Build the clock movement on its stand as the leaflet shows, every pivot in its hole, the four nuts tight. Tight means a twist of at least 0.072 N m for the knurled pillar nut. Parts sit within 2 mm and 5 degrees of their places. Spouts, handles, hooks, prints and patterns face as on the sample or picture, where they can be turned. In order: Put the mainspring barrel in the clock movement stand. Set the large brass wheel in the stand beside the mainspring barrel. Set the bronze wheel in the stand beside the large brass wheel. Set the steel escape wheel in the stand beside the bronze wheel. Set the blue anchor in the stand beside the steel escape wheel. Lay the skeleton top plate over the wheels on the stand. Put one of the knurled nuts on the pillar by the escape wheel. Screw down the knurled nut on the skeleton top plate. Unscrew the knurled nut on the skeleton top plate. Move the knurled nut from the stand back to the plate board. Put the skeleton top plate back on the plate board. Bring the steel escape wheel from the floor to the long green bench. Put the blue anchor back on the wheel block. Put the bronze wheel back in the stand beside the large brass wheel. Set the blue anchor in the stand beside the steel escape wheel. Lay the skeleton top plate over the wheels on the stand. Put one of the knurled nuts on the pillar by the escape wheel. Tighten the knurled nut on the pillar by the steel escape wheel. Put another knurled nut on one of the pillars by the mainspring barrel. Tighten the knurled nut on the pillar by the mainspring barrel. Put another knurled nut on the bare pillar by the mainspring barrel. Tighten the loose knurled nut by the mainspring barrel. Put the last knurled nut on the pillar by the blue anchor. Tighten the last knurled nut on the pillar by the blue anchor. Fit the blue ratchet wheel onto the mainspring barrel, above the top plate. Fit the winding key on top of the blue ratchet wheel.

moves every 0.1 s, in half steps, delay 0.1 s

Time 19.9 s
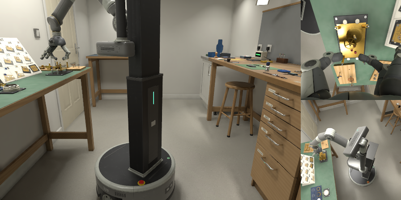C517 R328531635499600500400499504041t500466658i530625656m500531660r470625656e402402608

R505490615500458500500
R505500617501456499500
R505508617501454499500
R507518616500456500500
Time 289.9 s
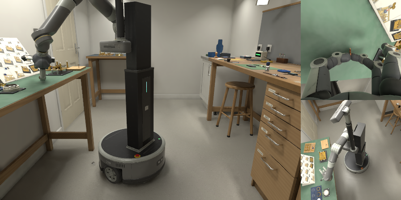C517 R331552554463582543464445575000t500488657i530597676m500508660r470595676e407425573

R499504501500500500500
hold
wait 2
R501502501
R501504501
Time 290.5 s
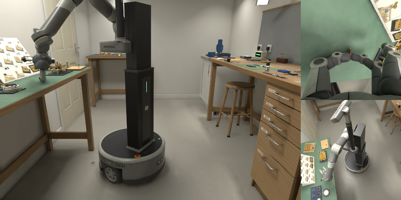C517 R331552554463582543464445575000t500488657i530597676m500508660r470595676e406425573

hold
hold
R500500500500502500500
hold
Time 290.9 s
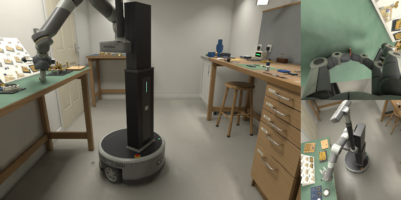C517 R331553554463582543464445575000t500488657i530597676m500508660r470595676e406426573

hold
Rt500502499i500499500m500496498
Rt500501500m500499500
Rt500499500i500501500m500501500
Rt500498500i500501500m500502500
Rt500496500m500503500
Rt500495500m500504500
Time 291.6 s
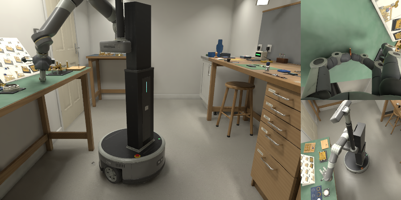C517 R331553554463582543464445575001t500486657i530597676m500510660r470595676e406426573

Ri500513492m500505500r500515492
Ri500520487r500520489
Ri500520487r500520488
Rt500498501i500514490r500515489
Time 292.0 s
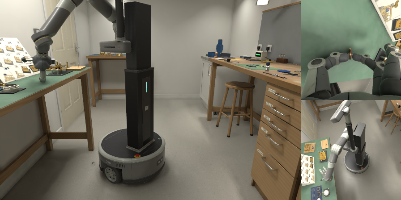C517 R331553554463582543464445575009t500483657i530612667m500515660r470611668e406426573

Ri500509493m500501500r500510492
R500498500r500507494
R501496499t500498501i500503497
R503492497r500502498
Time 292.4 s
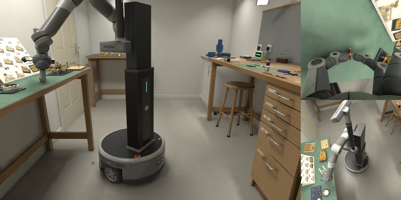C517 R331552554464582543464445575011t500482658i530623658m500516660r470623659e406425573

R504488496t500499500i500501499
R504482496t500501500r500501499
R506478494t500501500
R507478493
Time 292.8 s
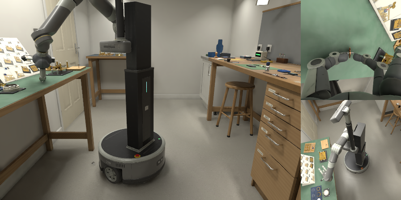C517 R332549553463582543464445575011t500481658i530624657m500516660r470624657e408423574

R506482494
R503490497
hold
hold
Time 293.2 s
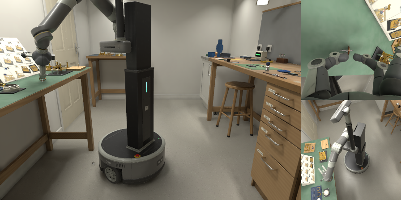C517 R333546552463582543464445575011t500482658i530624657m500516660r470624657e408422574

R499496501502494490500t500496500m500504500
R499492501500488480500t500488501m500511500
R496490501499486473500m500511500
R496490504499486470500t500492500
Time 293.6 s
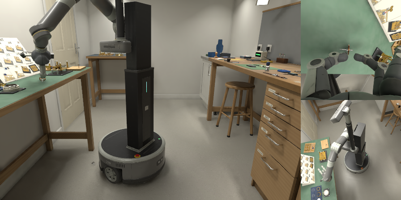C517 R333545552469586542455448573023t500476659i530624657m500523660r470624657e404420578

R496488504496484470500
R496486504495480469500
R496484507491478467500
R496484507488478467500
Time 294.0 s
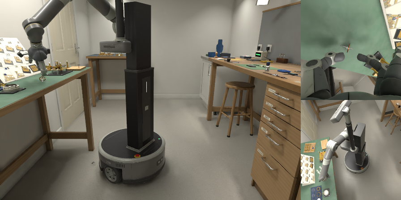C517 R332543552485592536434463566034t500470658i530624657m500528660r470624657e395418586

R493484507485476467500
R493484510482474467500
R491484511478472466500
R491482511474470467500
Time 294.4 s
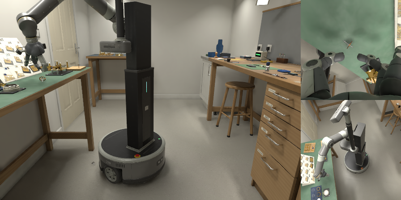C517 R331539554503597523416489553034t500470658i530624657m500528660r470624657e385416598

R491484514469470471500
R491486517466470474500
R490488521465470475500
R488494522462470478500
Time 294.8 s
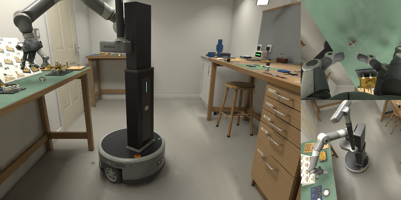C517 R330536556520598503407519531034t500470658i530624657m500528660r470624657e375416614

R488502522459470481500e450522587
R490508521456472484500
R491514520455472488500
R496520513453474492500
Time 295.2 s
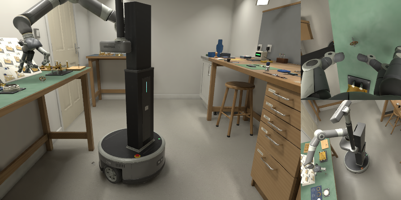C517 R327536560535592480407536500034t500470658i530624657m500528660r470624657e365422632

R497524508453476495500
R498526507453478501500
R500526506453480503500
R501524504453482506500
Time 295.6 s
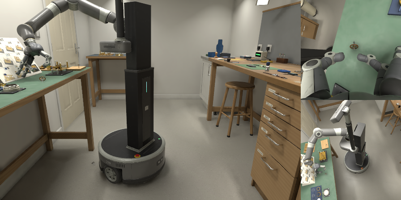C517 R327541561542580457410531470034t500470658i530624657m500528660r470624657e358433649

R501522504456486509500
R501520504457490511500
R501518501460492513500
R501518501464494515500
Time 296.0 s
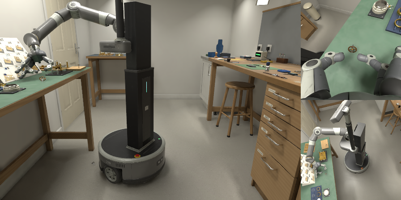C517 R327545561542565437413511453034t500470658i530624657m500528660r470624657e355446665

R501518501467494515500
R504516501470496515500
R504514501476500512500
R501510501483500511500
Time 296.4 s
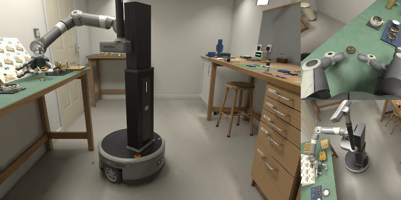C517 R327548561538553424415489449034t500470658i530624657m500528660r470624657e355458677

R500508500491500506500
R500508500
hold
R501500499500500500500
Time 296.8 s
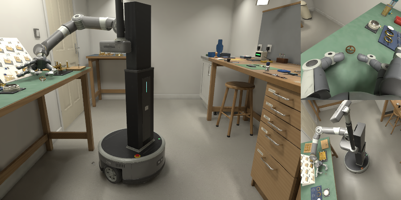C517 R327550561536550421415483450034t500470658i530624657m500528660r470624657e355461679

hold
hold
R506508489
R510514479500502503500
R512516475
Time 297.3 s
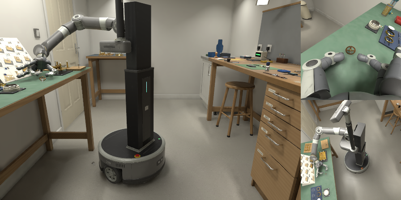C517 R329552559536550421415482450034t500470658i530624657m500528660r470624657e355462678

R510514476
R509514480
R507510485
R506504492
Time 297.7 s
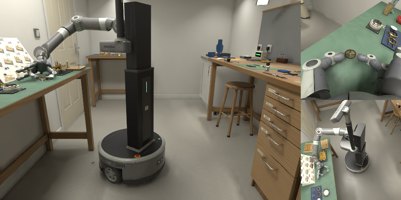C517 R330554554535550421415482451034t500470658i530624657m500528660r470624657e354464675

hold
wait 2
R499500501t500507500m500495500
hold
Rm500495500
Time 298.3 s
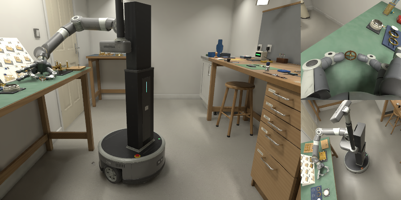C517 R331554554535550421415482451029t500473658i530624657m500526660r470624657e354464675

Rm500495500
Rt500497500m500499500
Rt500499499i500498501m500497498r500498502
Ri500493506m500497498r500493506
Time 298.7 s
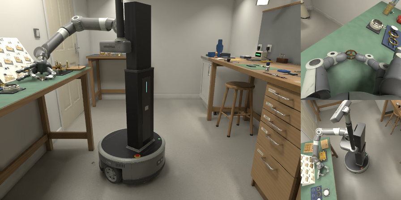C517 R331554554535550421415482451023t500475658i530624657m500522661r470624657e354464675

Rt500502499i500493506m500497499
Ri500493505r500493506
R500498500i500493505r500494505
R500494500i500494504m500497499r500496503
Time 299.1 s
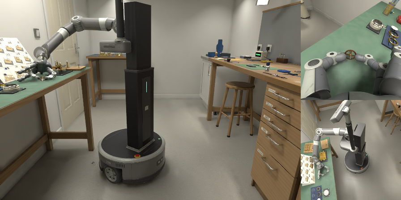C517 R331554554535550421415482451022t500475658i530616664m500521660r470617663e354464675

R500490500r500499500
R500486500
R501480499r500498501
R501474499i500499501r500496503
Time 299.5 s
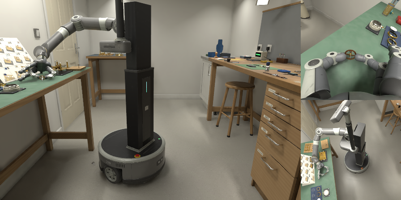C517 R330552554535550421415482451022t500475658i530611667m500521660r470614665e354462675

R500472500
R500478500
hold
hold
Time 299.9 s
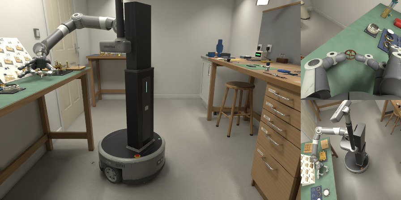C517 R331547554535550421415482451022t500475658i530611668m500521660r470611668e355459676

hold
R501488501508496506500
R500474503518490513500
R501464501522488517500
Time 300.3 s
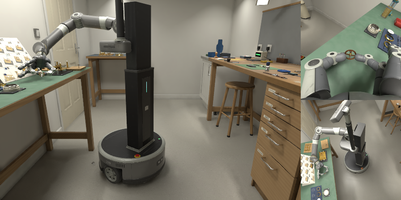C517 R330545554535555424417481448022t500475658i530610668m500521660r470610668e355452673

R503460503524488519500
R501450504525490520500
R501444504525490523500t500503499i500499500m500496499r500499500
R503440509526490524500i500498501r500498501
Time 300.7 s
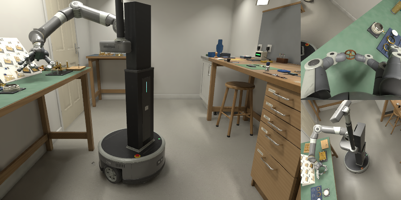C517 R331536555531572438424480438022t500475658i530610668m500521660r470610668e360430663

R501438516528492523500i500496502r500496502
R501436527527498522500t500504499i500495503m500495498r500495503
R501438538525500520500t500504498i500494504r500494503
R498448552524504519500i500495503r500495503
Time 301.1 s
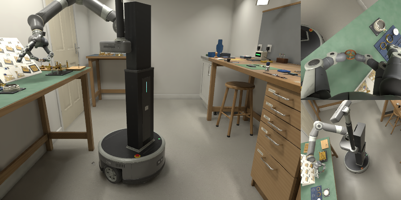C517 R331523560519587455430480431021t500476658i530606670m500521660r470606671e373408655

R496460562522510515500i500496502r500496502
R495474572521514510500
R493484579520516506500
R492490580517518503500
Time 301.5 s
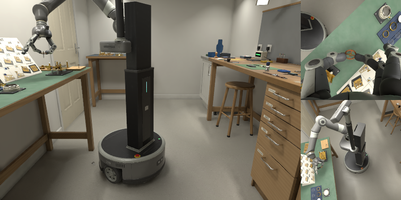C517 R329515575506595469426483435021t500476658i530601673m500521660r470601673e387395654

R493494582517518503500
R493494582517520503500
R493492579514522503500
R493494579513522502500
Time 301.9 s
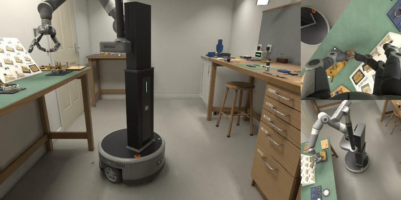C517 R327514593500598480417488445021t500476658i530601673m500521660r470601673e395389654

R492494578513520502500
R493496573513520502500
R493500571511522500500
R493506568508522500500
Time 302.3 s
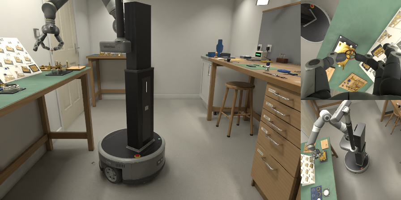C517 R326513610496599489409492459021t500476658i530601673m500521660r470601673e400386655

R493514562507520499500
R493522554507518496500t500503499
R494528545507516496500i500501500r500501500
R494530534506512494500t500502499i500504498m500496498r500505498
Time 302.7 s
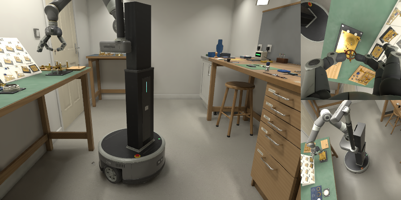C517 R324516624497600495404495473021t500476658i530601673m500521660r470601673e399387656

R495530524506510494500i500506497r500506497e473516507
R497528517507508496500i500506496r500506497
R498522510506506497500i500505497r500504497
R500512503
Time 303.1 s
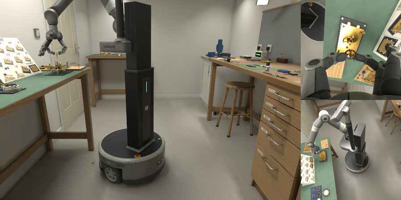C517 R323523629500600499402500480021t500476658i530607670m500521660r470608670e393390657

hold
hold
Ri500501499r500502499
R500502500
R499518504500502500500
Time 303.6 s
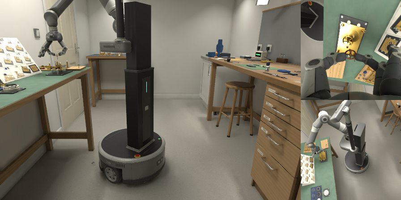C517 R323524629500600500402500480021t500476658i530610668m500521660r470610668e393391657

R497538508499504501500
R497552506
R499552501
R501538499
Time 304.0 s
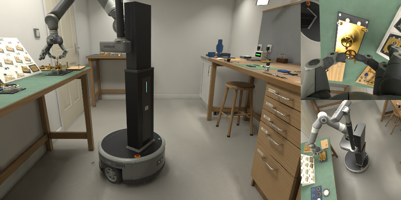C517 R323533630500600499402500482021t500476658i530610668m500521660r470611668e387395657

R501522499
R503512497
R503510497
R503510497
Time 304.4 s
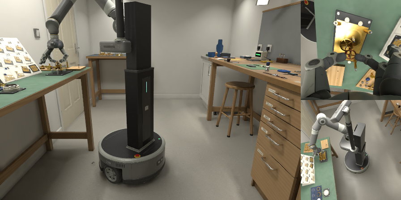C517 R323538630500600499402500482021t500476658i530610668m500521660r470611668e385397657

R503512500
R501510501
R500510500
hold
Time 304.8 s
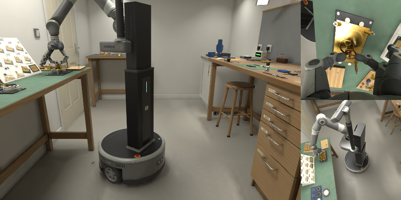C517 R323540629500600499402500482021t500475658i530610668m500520660r470611668e384398657

hold
Rt500502499m500497499
Rt500501500m500499500
Rt500499500m500501500
Rt500497500m500502500
Rt500496500m500504500
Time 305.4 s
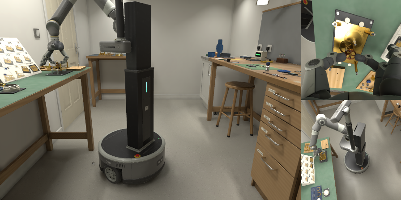C517 R323540629500600499402500482022t500475658i530610668m500521660r470611668e384398656

Rt500495500m500505500
Rt500498500i500506496r500506496
Ri500510493r500510493
Ri500510493r500510492
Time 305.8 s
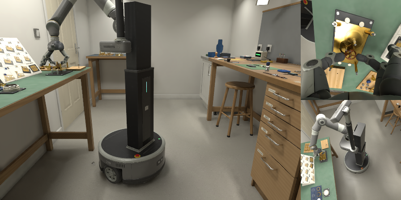C517 R323541629500600499402500482031t500471658i530613666m500526660r470614666e384398656

Ri500508494r500508494
R500498500i500505496r500505496
R500486500i500503497r500503497
R501474501r500501499
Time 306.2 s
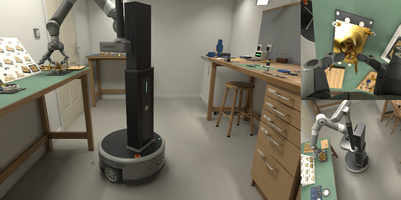C517 R323540629500600499402500482031t500471658i530623658m500526660r470624658e385397657

R507468510499508499500r500501499
R514464520499518499500r500503497
R521464530500542500500r500504496
R529466539501564501500
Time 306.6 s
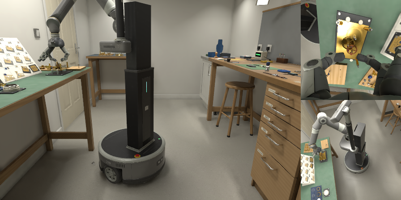C517 R325533632500600499400500493031t500471658i530624657m500526660r470622659e392392657

R535466547500574500500r500504496
R537466556500576500500
R541466563500576500500r500503497
R544468563500576500500
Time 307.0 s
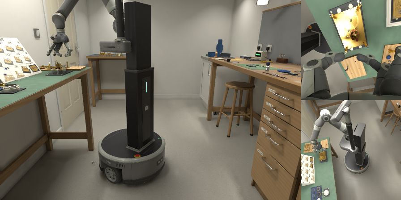C517 R333525644498600500412499548031t500471658i530624657m500526660r470622660e404384656

R544470563501574499500
R544472563501574499500
R543476562503576500500
R541482557503574500500r500503497
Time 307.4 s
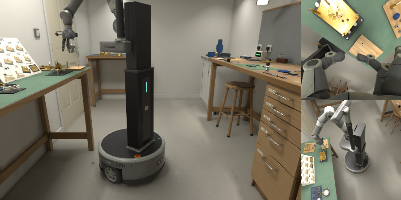C517 R343519658498600501454498589031t500471658i530624657m500526660r470621660e416379655

R537488550501574499500
R529492544501572499500
R522500534501564499500r500503497
R517508526501550499500
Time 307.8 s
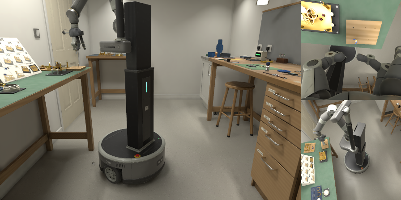C517 R350516669499600503509497600031t500471658i530624657m500526660r470620661e420378654

R511516514501528499500r500503497
R504520504r500503497
R500514500r500503497
Rr500503497
